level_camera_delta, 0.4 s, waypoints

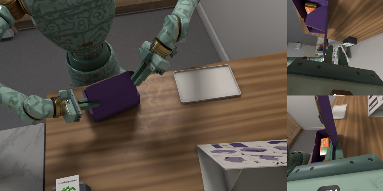R -191 730 402, 77 50 39, 46 -1 -89, 6. L -35 635 437, -59 70 -40, 44 -14 -89, 16. Base. Camera 876, -1 86 51, 100 2 0

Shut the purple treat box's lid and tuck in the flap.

R500500500500500500495 L433497475498500499500 B500500500
